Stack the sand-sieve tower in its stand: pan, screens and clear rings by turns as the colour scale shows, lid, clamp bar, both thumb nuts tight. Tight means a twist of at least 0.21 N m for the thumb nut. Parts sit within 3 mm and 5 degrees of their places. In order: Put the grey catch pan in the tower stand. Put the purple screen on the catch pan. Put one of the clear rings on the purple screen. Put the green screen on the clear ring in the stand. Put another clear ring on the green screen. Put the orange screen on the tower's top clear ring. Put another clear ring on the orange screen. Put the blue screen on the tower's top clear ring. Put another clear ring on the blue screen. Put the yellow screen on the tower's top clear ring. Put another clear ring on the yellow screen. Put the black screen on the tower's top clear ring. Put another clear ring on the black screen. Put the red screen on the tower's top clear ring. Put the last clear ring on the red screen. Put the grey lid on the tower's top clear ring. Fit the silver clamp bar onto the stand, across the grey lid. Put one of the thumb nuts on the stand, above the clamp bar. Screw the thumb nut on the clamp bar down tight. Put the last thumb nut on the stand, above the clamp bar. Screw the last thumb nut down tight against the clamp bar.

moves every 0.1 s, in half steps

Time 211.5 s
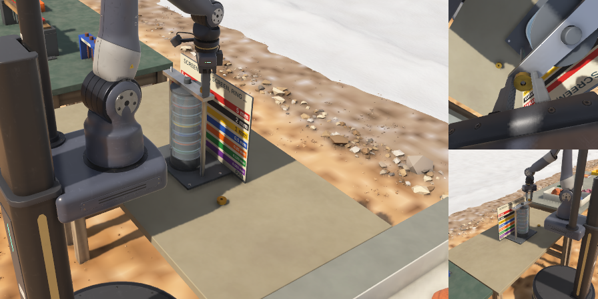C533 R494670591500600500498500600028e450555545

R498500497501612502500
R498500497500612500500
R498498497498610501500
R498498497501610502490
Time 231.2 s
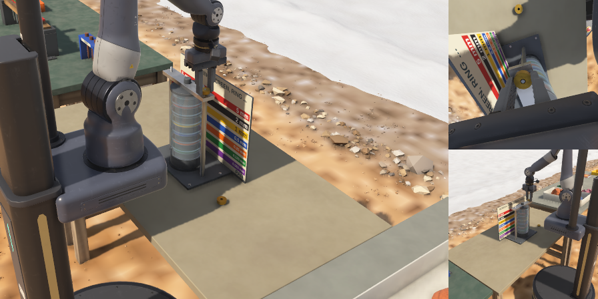C533 R494669591500600500413500451027e450555544

R499498494501612502500
R499498494499612503500
R499498494499612503500
R499498494499612503500
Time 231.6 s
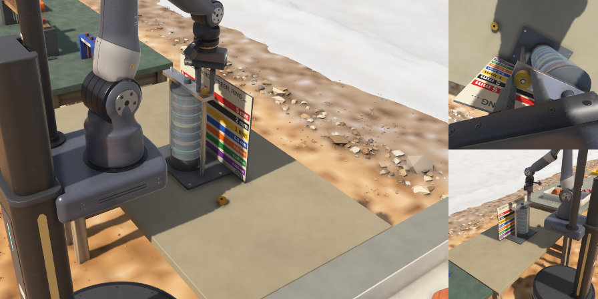C533 R494669591500600500405500531027e450555544

R497498495499612503500
R497498495499610503500
R497498495499612503500
R497498495501610502500
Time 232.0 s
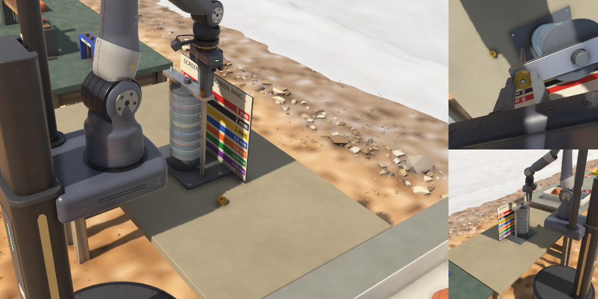C533 R494669591501600500459501591027e450555545

R495498496501612502500
R495498496502612503500
R495498496502612503500
R495498496501610502500
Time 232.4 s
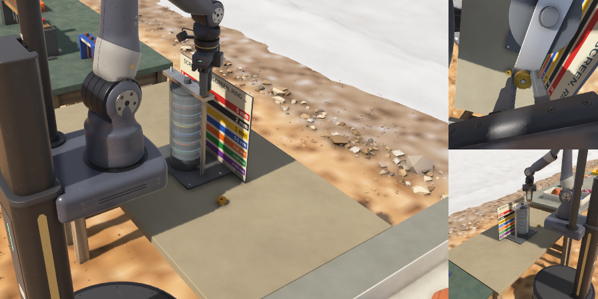C533 R494669591500600500539500592027e450555545

R496498498501612502500
R496498498501612502500
R496498498501610502500
R496498498501610502500
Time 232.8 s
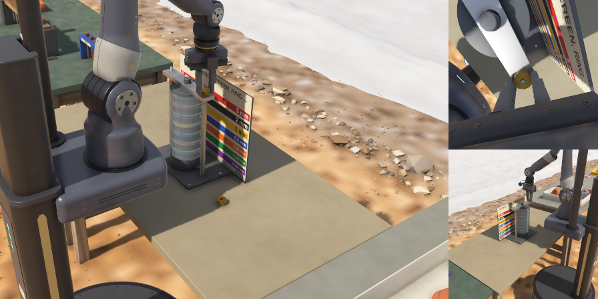C533 R494670591500600499594500534027e450555545

R497498499501610502500
R497498499501612502500
R497498499503604501500
R499498498503566501500
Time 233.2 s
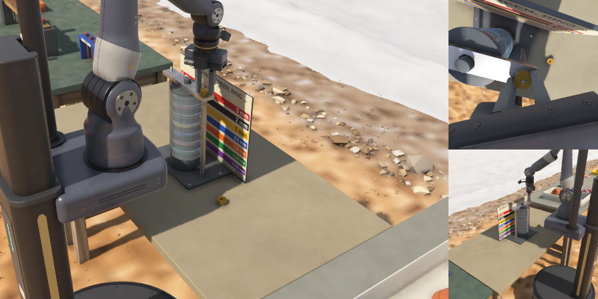C533 R494670591500600500589500455027e450555545

hold
R499498498500504500500
hold
hold
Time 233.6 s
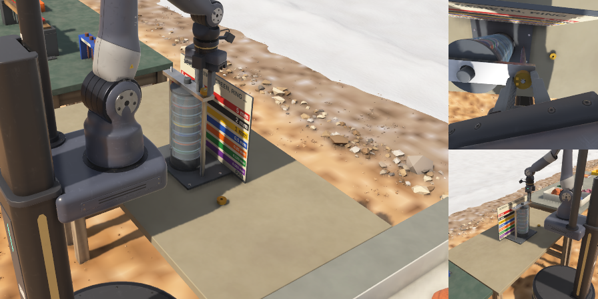C533 R494670591500600500584500446027e450555544

R499498498500488500510
R499498498500470500509
R499498498500438500500
R499498498500408500500
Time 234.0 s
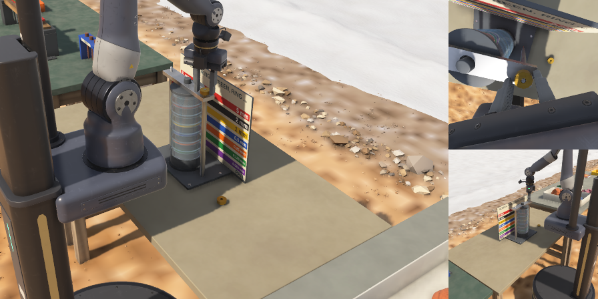C533 R493669591500600500595500469036e449555544

R502498499500394500500
R502500499500394500500
R500500500499392498500
R499500498499390498500
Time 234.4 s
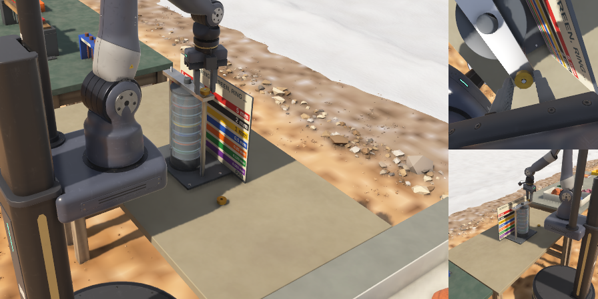C533 R493669591500600500588500547036e449555544

R499500498500392500500
R501500497500392500500
R502498499500390500500
R500498500500392500500
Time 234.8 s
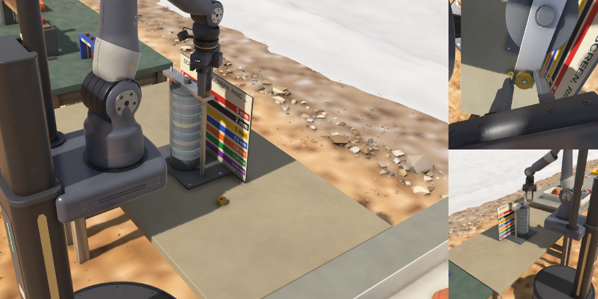C533 R493669591500600500526500596036e449555544

R499500498500392500500
R499500498499390498500
R502500499499392498500
R502500499500392500500
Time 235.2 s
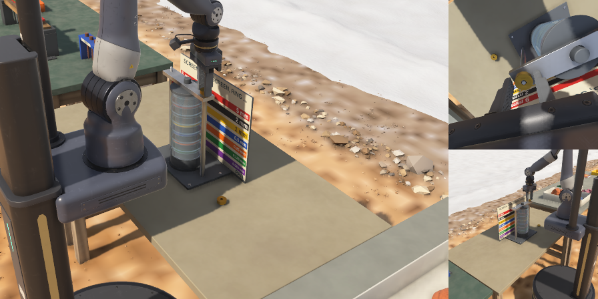C533 R493669591500600500448500586036e449555544

R501500497500392500500
R499498498500400500500
R499498498500436500500
R500500500500476500500
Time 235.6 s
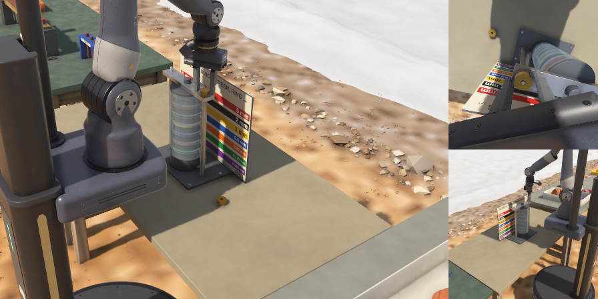C533 R493669590500600500406500534036e450555544

hold
hold
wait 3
R502502499
hold
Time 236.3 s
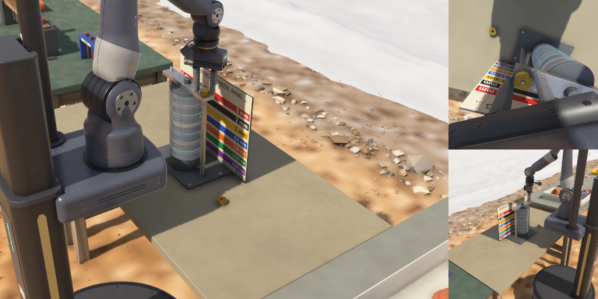C533 R493670591500600500405500532036e450555545

hold
hold
R499500498500512500484
R499500498500530500500
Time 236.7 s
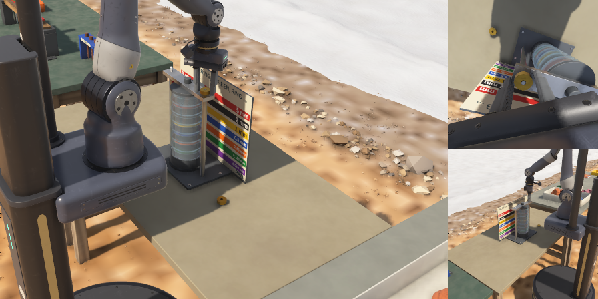C533 R494670591500600500407500536036e450555545

R499498498500560500500
R499498498500588500500
R500498500500602500500
R500498500501604502500
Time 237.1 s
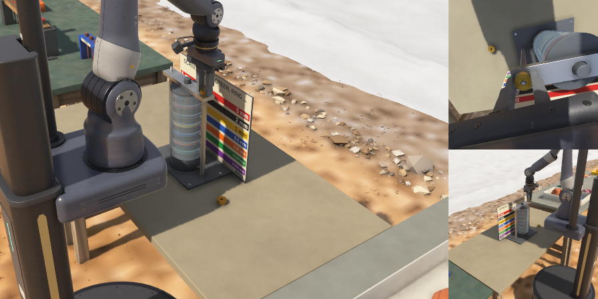C533 R493670591500600500442500582028e450555545

R501498497501604502490
R501498497500600500500
R501498497500578500500
R501498497500554500500
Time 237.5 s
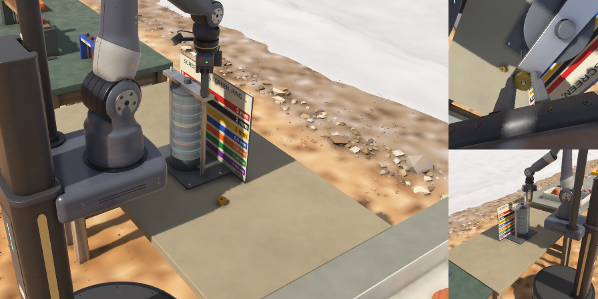C533 R493670591500600500508500600027e450555545

R501498497500542500500
R501498497500540500500
R501498497502540499500
R501498497502538499500
